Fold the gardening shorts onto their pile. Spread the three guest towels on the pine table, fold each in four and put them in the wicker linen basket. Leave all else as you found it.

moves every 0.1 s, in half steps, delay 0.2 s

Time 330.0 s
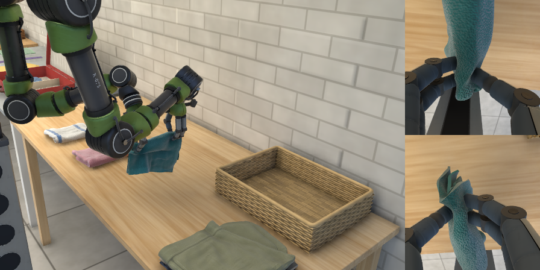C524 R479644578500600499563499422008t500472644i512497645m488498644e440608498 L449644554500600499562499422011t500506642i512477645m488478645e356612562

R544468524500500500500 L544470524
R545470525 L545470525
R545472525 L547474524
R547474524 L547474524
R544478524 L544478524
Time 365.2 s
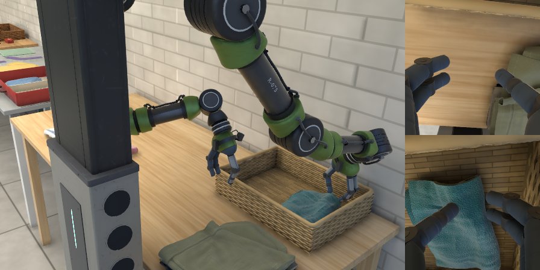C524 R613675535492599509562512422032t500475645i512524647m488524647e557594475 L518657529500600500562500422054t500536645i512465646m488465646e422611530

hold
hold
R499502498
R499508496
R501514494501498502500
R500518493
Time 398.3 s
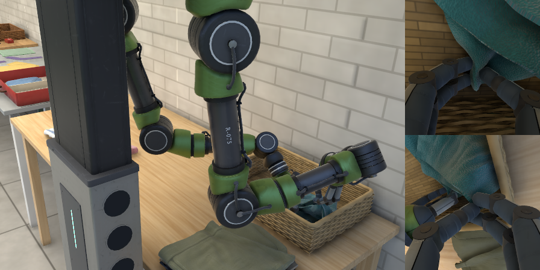C524 R586657498487596526538529412000t500500643i512509645m488500645e518627449 L567687519509599489562485423006t500517646i512494647m488494647e465624534

Lt500488495i500509495m500510495
Lt500478490i500516491m500517491
Lt500471485i500521488m500522488
Lt500473486
L496504501
hold
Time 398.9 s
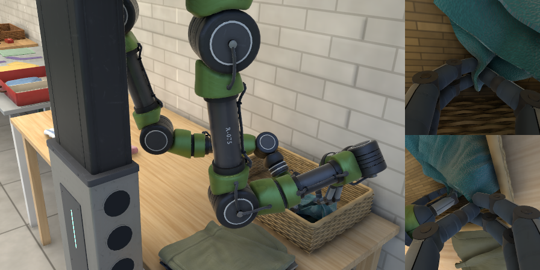C524 R587657498487596527538530412000t500500643i512509645m488500645e518627449 L567687519509599489562485423001t500515644i512498645m488496646e465624534

L496502501
Li500518490
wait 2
R497496499502504499500 L497496502
R498494501502506499500 L495490503
R498494501501506497500 L495480503501500502500
R498492501 L494474506502500503500
R498490501499500496500 L494466506
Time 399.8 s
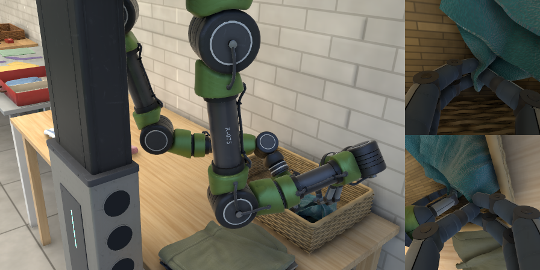C524 R587656498488595527536530412000t500500643i512509645m488500645e517627448 L567687519509599489562485423000t500515644i512498645m488496646e465624534

R500488500498500494500 L496460508504502502500
R500488500 L494454509
R501488502497500495500 L493450512
R499486503497498495500 L493448514501500502500
R499484503497498492500 L491448515502500503500
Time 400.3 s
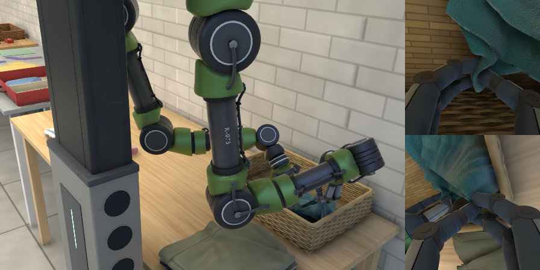C524 R587655498491596527536528411000t500500643i512509645m488500645e517627448 L566679521508599491562488422000t500514644i512498645m488497646e465624534

R499482503497500492500 L490450518
R498482501497500492500 L489450519504500502500
R498480501497500492500 L485452522
R498480501497500492500 L484452523
R499478503497500492500 L483454525501500502500
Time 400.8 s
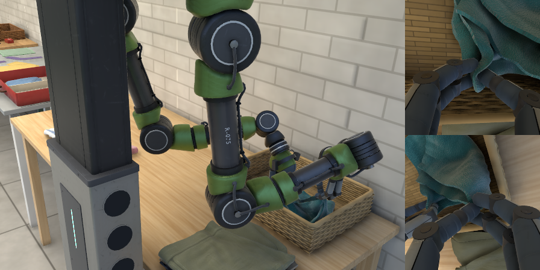C524 R588653498495597525538525411000t500500643i512509645m488500645e517627448 L565670524506599492562490422000t500514644i512498645m488497646e465624535

R499478503497500492500 L483454528
R499476503497500492500 L481454529501500502500
R498476501496500491500 L479456530501500502500
R498476501496500491500 L478456531
R498476501496500491500 L478456531501498502500
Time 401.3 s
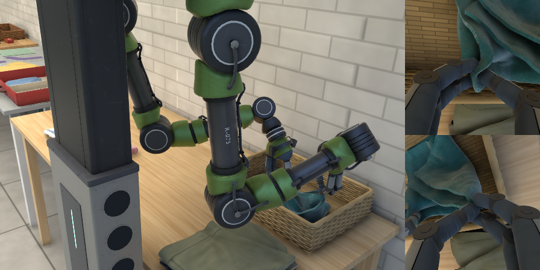C524 R588648499501597522539520410000t500500643i512509645m488500645e516627449 L562660530505600493562491422000t500514644i512498645m488497646e464624536

R499476503496502491500 L478456531
R499476503496502491500 L478458531504500502500
R499476503495502489500 L478458531
R498476501495500489500 L479458530506500501500
R498476501495500489500 L478458531
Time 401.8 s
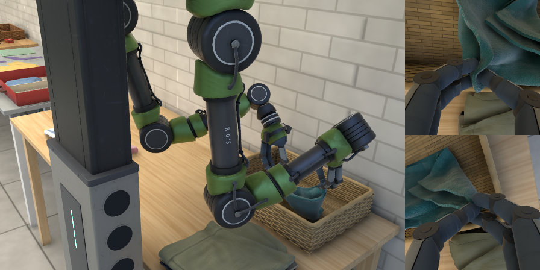C524 R589644499508598519540515409000t500500643i512509645m488500645e516627449 L557652537504600494562493422000t500514644i512498645m488497646e464624538

R497478502493502490500 L478460531506500501500
R498478504493502490500 L478460531507500500500
R498478504492504491500 L479462530507500500500
R498478504492504491500 L480464528507500500500
R497480502493504493500 L481468526507500500500
